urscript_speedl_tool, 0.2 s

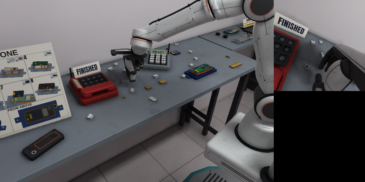R -19 595 978, 1 100 1, -22 0 98, 6, tips 24 47 154, 25 87 156, 9 62 106, -14 57 94, -30 56 85. Base. Camera 616, 1 56 83, 100 -2 0

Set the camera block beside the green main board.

speedl(in_tool([0.122, -0.008, 0.007, 0.01, 0.00, 0.11]), a=5)
rq_move(243)
set_thumb([0.000, 0.000, 0.000])
set_index([0.000, 0.000, 0.000])
set_middle([0.000, 0.000, 0.000])
set_ring([0.000, 0.000, 0.000])
set_little([0.000, 0.000, 0.000])
set_base([0.000, 0.000, 0.00])
